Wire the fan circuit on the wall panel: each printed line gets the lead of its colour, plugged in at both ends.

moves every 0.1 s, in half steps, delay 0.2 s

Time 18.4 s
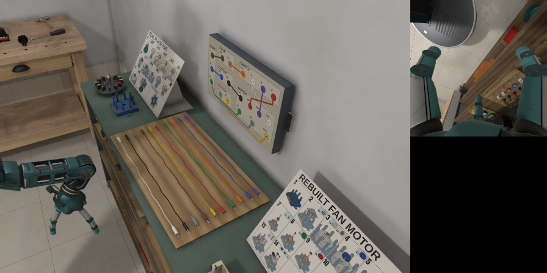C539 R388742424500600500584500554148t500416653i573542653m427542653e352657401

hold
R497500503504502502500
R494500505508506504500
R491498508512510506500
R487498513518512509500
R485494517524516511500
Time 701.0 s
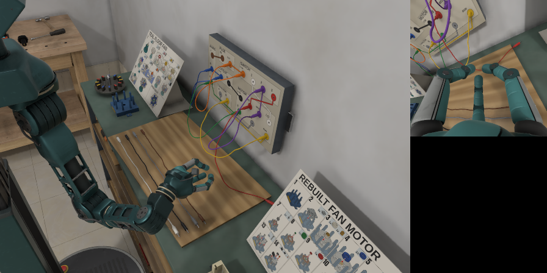C539 R501688430567535565509584446017t500483653i514508653m486508653e410709415

R494518487468492521500
R497518487469496522500
R497520490470498524500
R497520490470500524500
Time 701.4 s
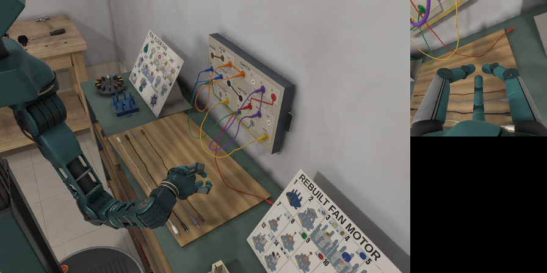C539 R499693426557558558501570429017t500483653i514508653m486508653e417706410

R497518490470502524500
R498516491475504523500
R498514494481506521500
R498510494486504514500
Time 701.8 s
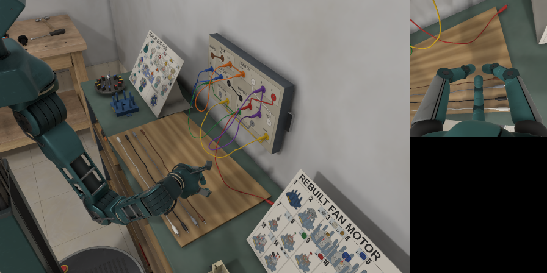C539 R498697424545578544489553416017t500483653i514508653m486508653e424703408

R499508496490504510500
R500504497494502505500
hold
hold
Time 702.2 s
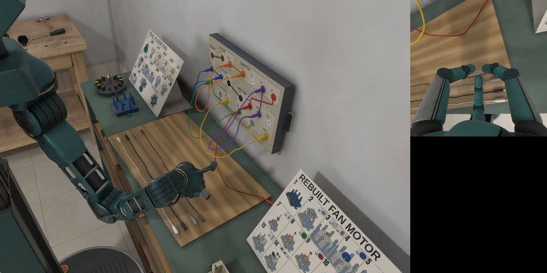C539 R497700422537586535481544412017t500483653i514508653m486508653e427701408

hold
R500502500
Re493494503
Re488488504
Re485482507
R498502501e483480508
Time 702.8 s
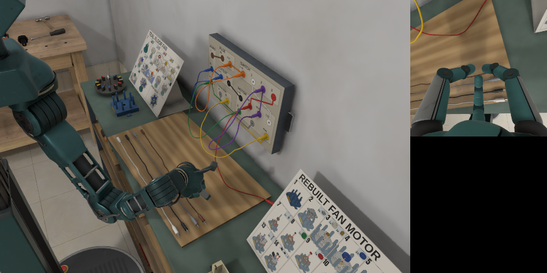C539 R497700422537586534481543412017t500483653i514508653m486508653e427701409

Re482476509
Re482472509
Re481468508
R500502500e481466508
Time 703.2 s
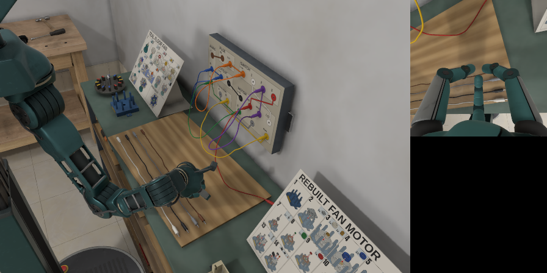C539 R497700422537586534481543412017t500483653i514508653m486508653e424696410

Re483466508
Re485468507
Re487468506
R500500500e488472504
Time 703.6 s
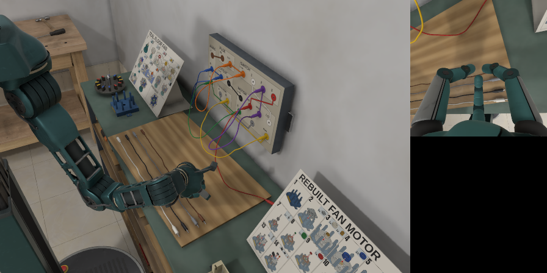C539 R497700422537586535482543412017t500483653i514508653m486508653e420689412

R500498500e491476505
Re494482502
hold
Re498494501
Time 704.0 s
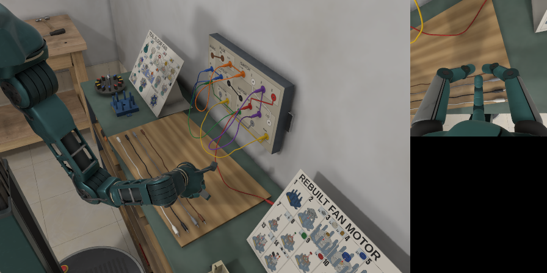C539 R497700422537586534481543412017t500483653i514508653m486508653e418683413

hold
hold
hold
hold
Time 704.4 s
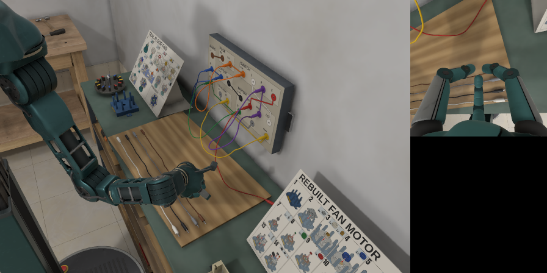C539 R497700422538586534481543412017t500483653i514508653m486508653e417682414

R499506498497502505500
R498512494493504511500
R499518493488506517500
R501522492486508521500
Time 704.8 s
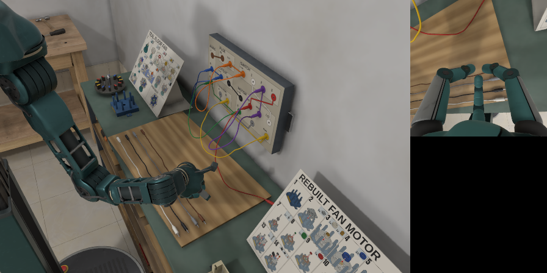C539 R497701422536588533479542411017t500483653i514508653m486508653e417682414

R501526492482510525500
R501528494477512526500
R501530494476514527500
R500530497476514525500
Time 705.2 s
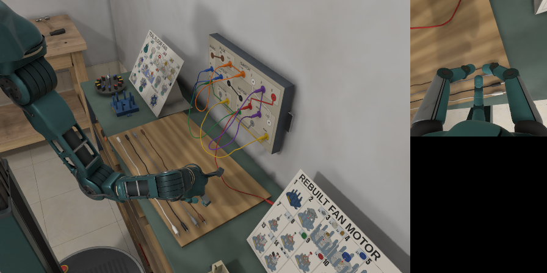C539 R497706420522595521468527409017t500483653i514508653m486508653e421681414

R500528497476514522500
R500528497480512519500
R502528499486508511500
R500526500492504506500
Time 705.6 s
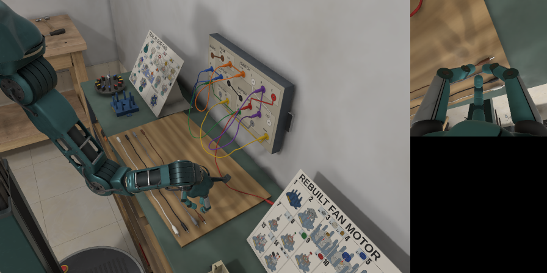C539 R496713419506600503456506410017t500483653i514508653m486508653e425679417

R497518500
hold
R500500500
hold
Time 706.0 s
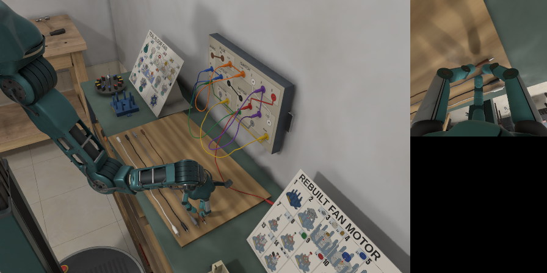C539 R496717418501600499453499412017t500483653i514508653m486508653e426679418

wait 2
Rt500501500i509505499m501500500
hold
Ri510506500
Ri512507501
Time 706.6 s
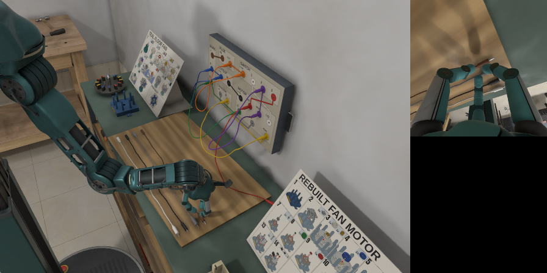C539 R496717418501600499453499412018t500484653i516509652m486508653e426679418

Ri513507501
hold
hold
hold
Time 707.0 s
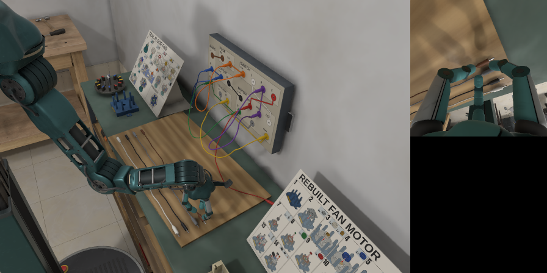C539 R496717418501600499453499412027t500484653i530517653m486508653e426679418

hold
R500510500
R498520501497502500500
R498524501
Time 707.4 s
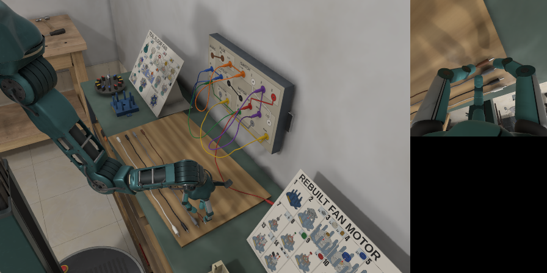C539 R496717418501600499453499412031t500484653i535520653m486508653e426679418

R500522503500500500500
R500518500
R500514500
hold
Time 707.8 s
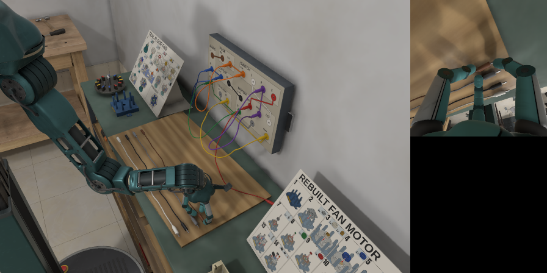C539 R496722419501600498453499412031t500484653i535520653m486508653e425679419

Ri500500499
Ri499500499
Rt500499500
Ri498499500
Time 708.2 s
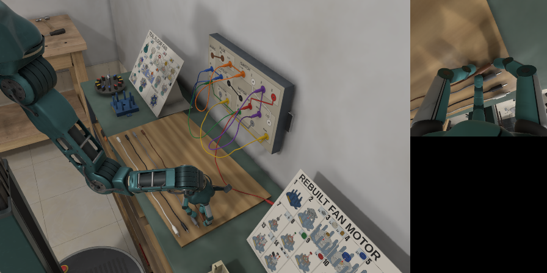C539 R496723418501600498453499412032t500485653i536521652m486508653e424680419

Rt500498500
Rt500508500i498499501m508496500
Rt500512500m508495500
Rt500512500i498499501
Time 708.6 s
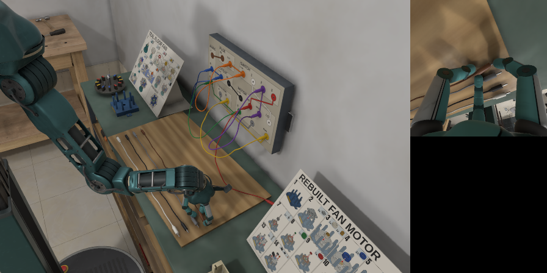C539 R496723418501600498453499412032t500484652i535520652m487508653e424680419

Rt500508499i499499501
Rt500507497i498499500
Rt500501498i498499499
Rt500498499i498499498
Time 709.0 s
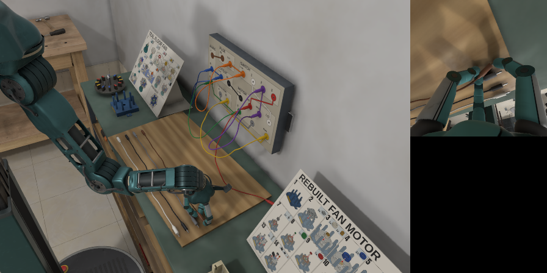C539 R496723419501600498453499412020t500495653i535520654m492505654e425679419

Rt500497500i498499497
Rt500498500i500500497
Ri501501499
Ri502501501
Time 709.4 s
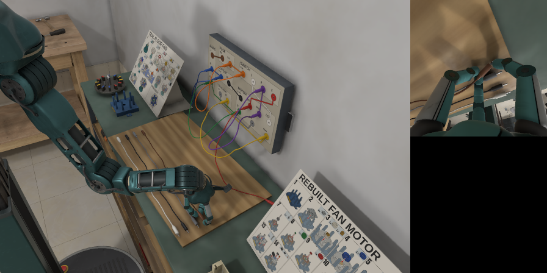C539 R496723419501600498453499412020t500493652i533519651m493504653e425679419

Ri501501502
hold
hold
hold
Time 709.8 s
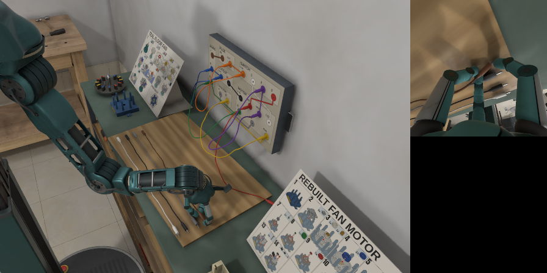C539 R496723419501600498453499412021t500492652i535520652m494504653e425680419

hold
hold
R500500500487500490500
R498498501472500481500
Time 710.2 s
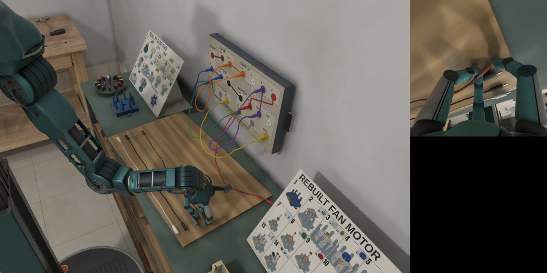C539 R496723419501600498453499412021t500492652i535520652m494503653e425680419

R498498504467500478500
R498496504467500478500
R500496503467500478500
R498498501465500476500
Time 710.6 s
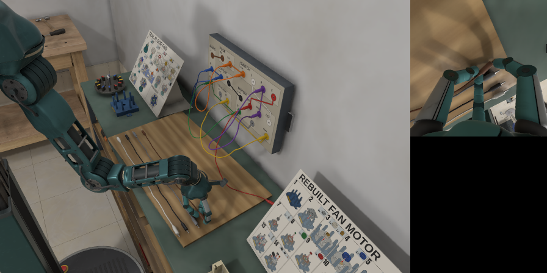C539 R496723418513597480452488413021t500492652i535520652m494504653e419682423

R498498501467500478500
R497498503467500478500
R500500503467500478500
R500502503467500478500
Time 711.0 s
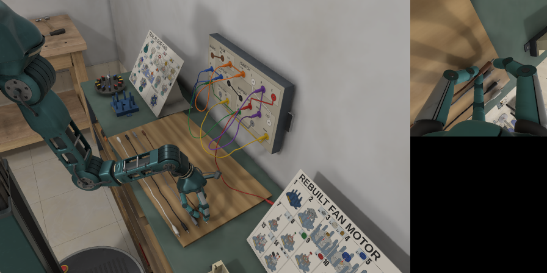C539 R496722418527586457449474418021t500492652i535520652m494504653e409685427

R498500501467500478500
R498500501468500480500
R498500501481498487500
R500500500492498493500
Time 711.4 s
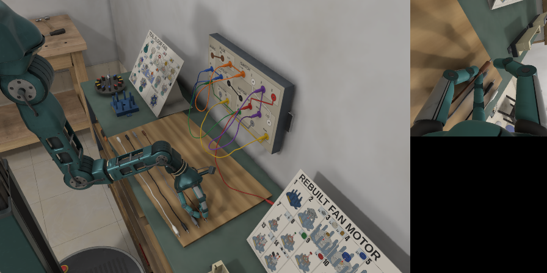C539 R496721418538568437444463426022t500491653i535520652m493504653e401687430

R502500499499500498500
hold
hold
hold
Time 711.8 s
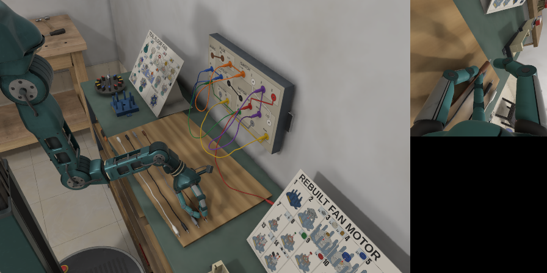C539 R497721418541562434443461428022t500491653i535520652m493504653e399687430

Ri494496501m502499499
Ri496497502m500500499
Ri496497502
Ri495497502
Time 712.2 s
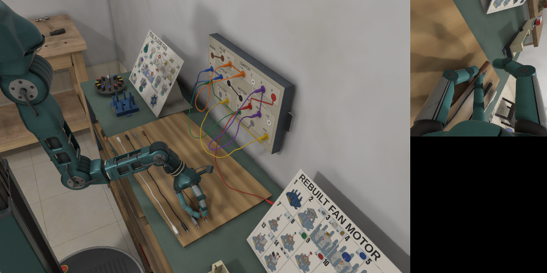C539 R497721418541562434443461428020t500491653i533519653m493504653e399687430

hold
Ri495497501
Ri495497501
Ri495497501
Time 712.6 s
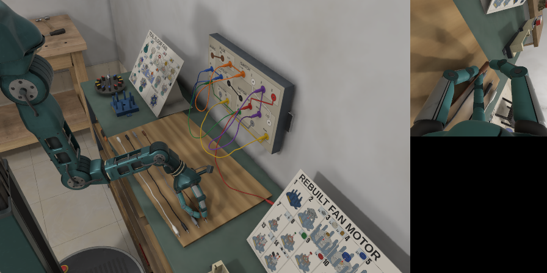C539 R497721418541562434443461428016t500491653i528516655m493504653e399687430

Ri495497501
Ri494496500
Ri492496499
Ri492495498
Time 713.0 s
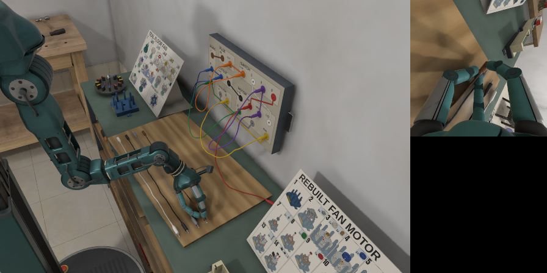C539 R497721418541562434443461428012t500491653i522513656m493504653e399687430

Ri491495497
Ri490494496
Ri490494496
Rt500502499
